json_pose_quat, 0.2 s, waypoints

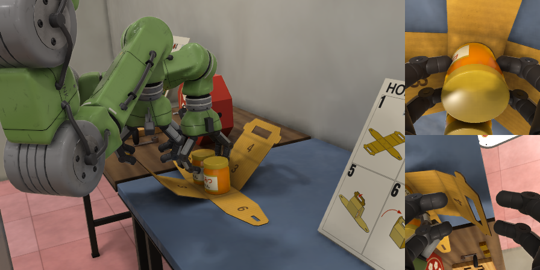R 233 -1 120, 3 30 -95, -94 34 8, 47, tips 18 -32 131, 18 31 131, -18 31 131, -18 -31 131. L 399 64 33, 0 0 -100, 100 -1 0, 43, tips 18 31 135, 18 -28 131, -18 -27 131, -18 30 132. Base. Camera -110 -845 439, 47 83 -29, 86 -51 -8
{"right": {"position": [0.233, -0.001, 0.120], "rotation": [0.100, -0.562, 0.812, 0.119], "gripper": 0.047, "thumb": [0.018, -0.032, 0.131], "index": [0.018, 0.031, 0.131], "middle": [-0.018, 0.031, 0.131], "ring": [-0.018, -0.031, 0.131]}, "left": {"position": [0.399, 0.064, 0.033], "rotation": [0.001, -0.710, -0.704, -0.001], "gripper": 0.043, "thumb": [0.018, 0.031, 0.135], "index": [0.018, -0.028, 0.131], "middle": [-0.018, -0.027, 0.131], "ring": [-0.018, 0.030, 0.132]}, "base": [0.000, 0.000, 0.000]}

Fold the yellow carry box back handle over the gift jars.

{"right": {"position": [0.233, 0.000, 0.120], "rotation": [0.100, -0.564, 0.812, 0.117], "index": [0.018, 0.032, 0.131]}, "left": {"rotation": [0.001, -0.707, -0.707, -0.001], "gripper": 0.046, "thumb": [0.018, 0.034, 0.138], "index": [0.018, -0.029, 0.131], "middle": [-0.018, -0.029, 0.130], "ring": [-0.018, 0.032, 0.135]}, "base": [0.001, 0.000, 0.000]}
